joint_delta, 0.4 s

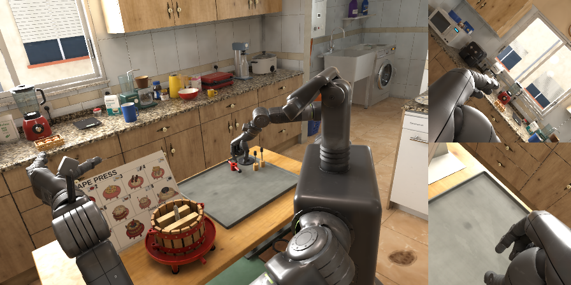R joints 51 99 -50 115 86 -56 38, 391 -447 993, -6 20 -98, 97 -22 -10, 16, tips 15 25 124, 15 68 126, 6 43 74, -10 40 66, -22 39 60. L joints 59 41 -1 102 73 -59 77, 542 261 1354, 36 -93 2, -92 -36 -16, 96, tips 15 12 123, 21 -106 124, 4 -106 125, -13 -107 122, -28 -104 102. Torso joints 292. Base. Camera 13 671 1622, 37 -83 -41, -93 -36 -10

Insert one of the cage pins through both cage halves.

R499572424487393579795501t500500500i500500500m500500500r500500500l501500500 B500500500
